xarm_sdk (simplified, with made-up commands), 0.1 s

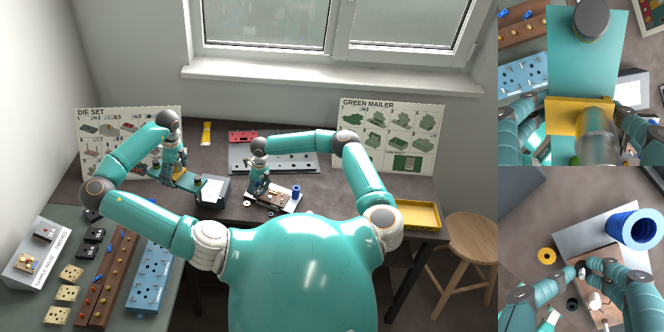R 522 39 799, -1 1 -100, 63 -78 -1, 11, tips 0 -15 145, 12 14 146, -12 13 145. L 455 334 989, 0 -1 -100, 84 -54 1, 65, tips 0 41 145, 12 -41 146, -12 -41 146. Base. Camera -542 209 1979, 71 -9 -69, -12 -99 1
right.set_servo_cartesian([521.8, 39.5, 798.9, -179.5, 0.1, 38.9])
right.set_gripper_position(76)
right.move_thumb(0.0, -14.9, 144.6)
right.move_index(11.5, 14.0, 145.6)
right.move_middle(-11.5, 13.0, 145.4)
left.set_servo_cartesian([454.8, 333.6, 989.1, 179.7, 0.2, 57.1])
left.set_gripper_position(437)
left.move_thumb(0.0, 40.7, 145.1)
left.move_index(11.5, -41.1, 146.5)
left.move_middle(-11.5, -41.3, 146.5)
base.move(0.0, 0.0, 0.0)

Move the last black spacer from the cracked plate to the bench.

right.set_servo_cartesian([521.8, 38.6, 799.5, -179.6, 0.0, 38.9])
right.set_gripper_position(0)
right.move_thumb(0.0, -5.9, 141.5)
right.move_index(11.5, 8.8, 143.9)
right.move_middle(-11.5, 7.2, 143.4)
left.set_servo_cartesian([454.2, 333.0, 994.0, 179.6, 0.1, 57.1])
left.set_gripper_position(337)
left.move_thumb(0.0, -6.0, 126.2)
left.move_index(11.5, -1.1, 135.4)
left.move_middle(-11.5, -0.3, 134.5)
base.move(0.0, -0.2, 0.0)
